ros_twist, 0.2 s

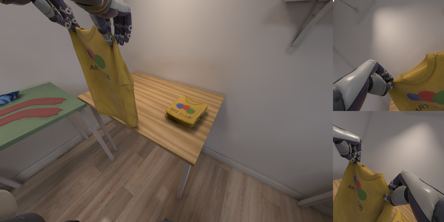R 489 235 406, 44 31 -84, 88 1 47, 0, tips 14 37 125, 21 49 125, 3 47 126, -13 47 122, -28 49 109. L 558 407 434, 56 -14 -81, -79 19 -58, 0, tips 15 -37 124, 21 -52 126, 6 -52 126, -13 -48 122, -28 -49 109. Base. Head 9 40. Camera 134 13 454, 76 12 -64, 16 -99 0

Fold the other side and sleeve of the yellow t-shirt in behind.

right_twist: {linear: {x: -0.015, y: -0.010, z: 0.042}, angular: {x: -0.16, y: -0.10, z: -0.19}}
right_gripper: {position: 0.000}
right_thumb: {thumb_x: 0.000, thumb_y: 0.000, thumb_z: 0.000}
right_index: {index_x: 0.000, index_y: 0.000, index_z: 0.000}
right_middle: {middle_x: 0.000, middle_y: 0.000, middle_z: 0.000}
right_ring: {ring_x: 0.000, ring_y: 0.000, ring_z: 0.000}
right_little: {little_x: 0.000, little_y: 0.000, little_z: 0.000}
left_twist: {linear: {x: 0.001, y: 0.002, z: 0.000}, angular: {x: 0.00, y: 0.00, z: 0.00}}
left_gripper: {position: 0.000}
left_thumb: {thumb_x: 0.000, thumb_y: 0.000, thumb_z: 0.000}
left_index: {index_x: 0.000, index_y: 0.000, index_z: 0.000}
left_middle: {middle_x: 0.000, middle_y: 0.000, middle_z: 0.000}
left_ring: {ring_x: 0.000, ring_y: 0.000, ring_z: 0.000}
left_little: {little_x: 0.000, little_y: 0.000, little_z: 0.000}
cmd_vel: {linear: {x: 0.000, y: 0.000}, angular: {z: 0.00}}
head: {pan: 0.00, tilt: 0.00}
